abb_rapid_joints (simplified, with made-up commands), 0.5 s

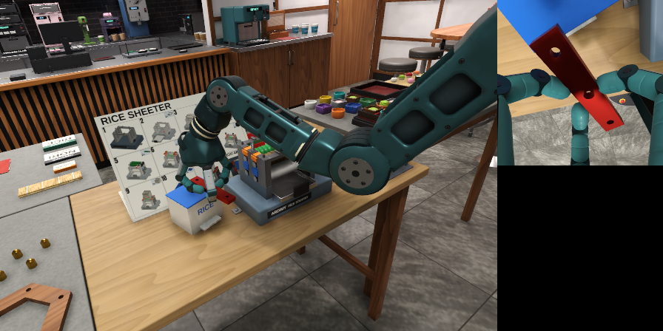R joints 3 30 87 11 -79 164, 596 -3 928, 0 0 -100, -97 -25 0, 26, tips 0 -19 134, 23 13 137, -17 10 135. Torso joints 716. Base. Camera 231 445 1311, 43 -76 -48, -89 -46 -7
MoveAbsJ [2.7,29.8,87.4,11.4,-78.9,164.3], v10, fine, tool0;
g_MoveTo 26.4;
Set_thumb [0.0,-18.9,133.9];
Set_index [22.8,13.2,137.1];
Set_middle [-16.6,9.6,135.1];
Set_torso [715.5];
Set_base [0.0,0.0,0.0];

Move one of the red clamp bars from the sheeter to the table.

MoveAbsJ [-9.1,31.9,68.5,10.2,-61.5,164.6], v300, fine, tool0;
g_MoveTo 11.6;
Set_thumb [0.0,-15.7,131.9];
Set_index [7.3,4.0,129.0];
Set_middle [-7.8,4.3,128.8];
Set_base [-0.2,0.0,0.0];
